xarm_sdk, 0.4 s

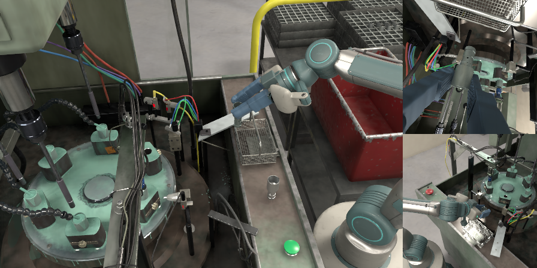R 393 -191 160, 81 -4 -58, 4 100 -1, 28. Camera 515 519 751, -2 -73 -68, -100 7 -5
arm.set_servo_cartesian([393.4, -190.6, 160.3, -179.0, 54.3, 178.6])
arm.set_gripper_position(269)

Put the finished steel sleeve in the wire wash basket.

arm.set_servo_cartesian([313.6, -201.2, 139.3, -178.9, 53.6, 180.4])
arm.set_gripper_position(0)
